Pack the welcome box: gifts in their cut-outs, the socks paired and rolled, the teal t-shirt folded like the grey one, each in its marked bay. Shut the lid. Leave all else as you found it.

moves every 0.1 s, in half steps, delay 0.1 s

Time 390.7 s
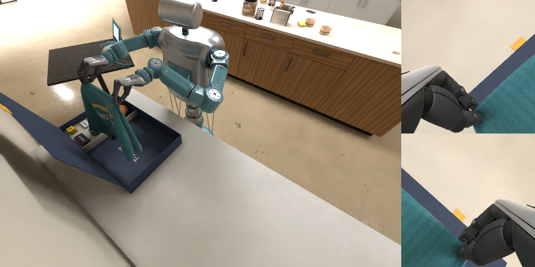C551 R368625421455567441459426447000t512537625i521550625m503552626e361639519 L411625388455567441541574553000t515465625i522452625m503451627e508638407

hold
hold
hold
hold
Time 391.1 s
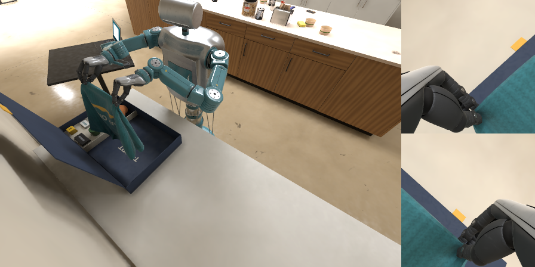C551 R368625421455567441459426447000t512537625i521550625m503552626e361639519 L411625388455567441541574553000t515465625i522451625m503451627e508638407

hold
hold
hold
hold
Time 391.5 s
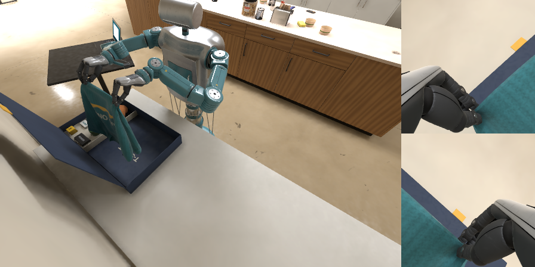C551 R368625421455567441459426447000t512537625i521550625m503552626e361639519 L411625388455567441541574553000t515465625i522452625m503451627e508638407

hold
hold
hold
hold
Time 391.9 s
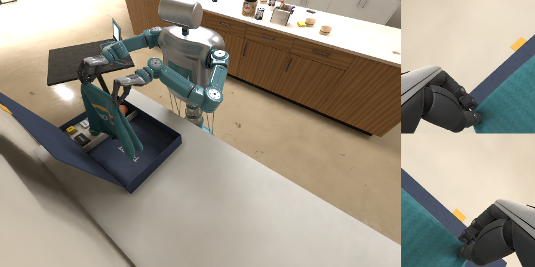C551 R368625421455567441459426447000t512537625i521550625m503552626e361639519 L411625388455567441541574553000t515465625i522451625m503451627e508638407

hold
hold
hold
hold
